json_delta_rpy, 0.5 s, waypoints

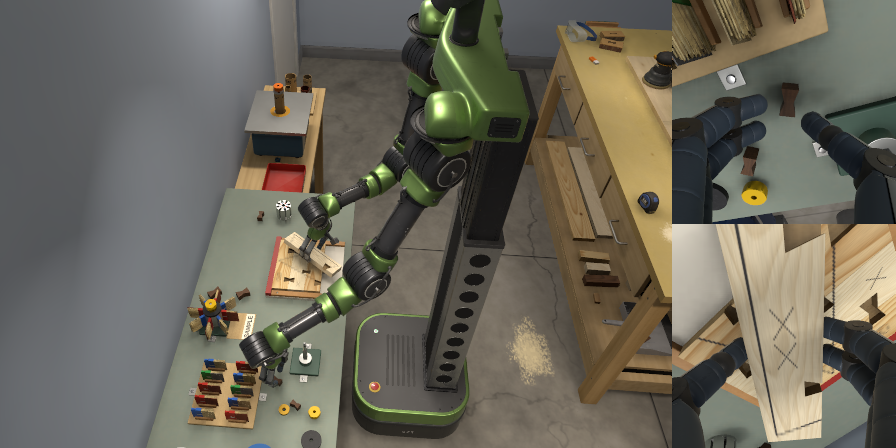R 410 -24 81, 21 12 -97, 55 81 22, 49, tips 0 -33 144, 12 33 146, -12 33 146. L 474 436 60, 2 5 -100, -41 -91 -5, 26, tips 0 22 146, 12 -21 147, -12 -21 146. Base. Camera 252 1235 1575, 4 -68 -73, -100 -7 1

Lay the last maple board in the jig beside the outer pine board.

{"right": {"position": {"x": -78.9, "y": 15.5, "z": -7.5}, "rotation": {"roll": 3.8, "pitch": 10.7, "yaw": -47.3}, "grip": 0.27, "thumb": {"thumb_x": 0.0, "thumb_y": 17.2, "thumb_z": -4.1}, "index": {"index_x": 0.0, "index_y": -15.4, "index_z": -3.0}, "middle": {"middle_x": 0.0, "middle_y": -13.9, "middle_z": -2.9}}, "left": {"position": {"x": 0.5, "y": -0.2, "z": -0.5}, "rotation": {"roll": 0.1, "pitch": -0.1, "yaw": 0.0}, "thumb": {"thumb_x": 0.0, "thumb_y": 0.2, "thumb_z": -0.7}, "index": {"index_x": 0.0, "index_y": -0.2, "index_z": 0.5}, "middle": {"middle_x": 0.0, "middle_y": 0.1, "middle_z": 0.5}}}
